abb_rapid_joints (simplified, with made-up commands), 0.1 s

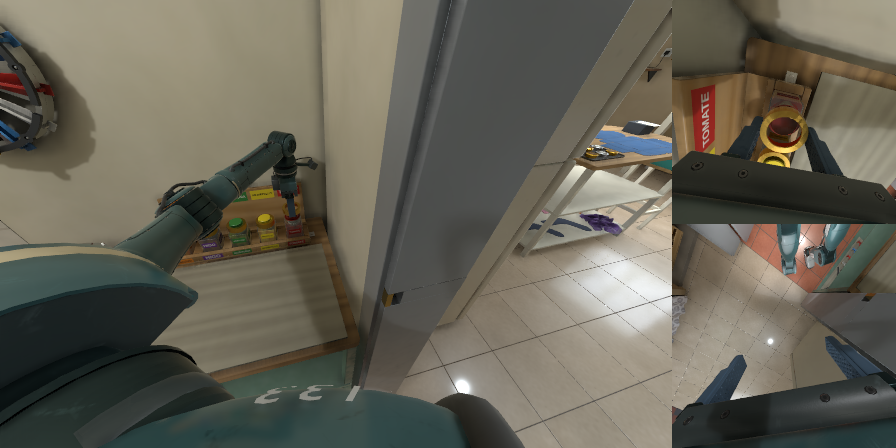R joints -21 134 55 105 137 -99 48, 349 -229 1291, 0 0 -100, 0 100 0, 110. L joints 63 44 -45 52 59 -98 131, 563 457 955, -1 1 -100, -74 -68 0, 58. Torso joints 454. Base. Head 29 40. Camera 104 41 1391, 67 36 -64, 48 -88 0
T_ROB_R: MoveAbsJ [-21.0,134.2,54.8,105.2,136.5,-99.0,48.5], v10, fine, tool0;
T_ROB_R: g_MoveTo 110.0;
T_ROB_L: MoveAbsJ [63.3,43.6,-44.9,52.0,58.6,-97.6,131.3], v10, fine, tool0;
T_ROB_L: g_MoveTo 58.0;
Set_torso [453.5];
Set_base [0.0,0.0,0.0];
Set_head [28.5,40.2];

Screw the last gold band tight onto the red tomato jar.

T_ROB_L: MoveAbsJ [62.7,43.7,-44.8,52.2,58.6,-97.2,131.3], v30, fine, tool0;
T_ROB_L: g_MoveTo 48.6;
